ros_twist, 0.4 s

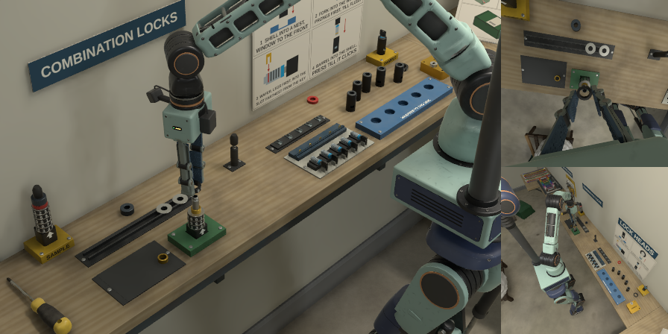R 379 440 153, -1 -1 -100, 40 -91 1, 33. Base. Camera -614 1270 1154, 57 -56 -60, -71 -71 0

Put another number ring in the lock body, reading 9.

twist: {linear: {x: -0.008, y: -0.002, z: -0.035}, angular: {x: 0.00, y: 0.00, z: 0.00}}
gripper: {position: 0.029}
cmd_vel: {linear: {x: 0.000, y: 0.000}, angular: {z: 0.000}}
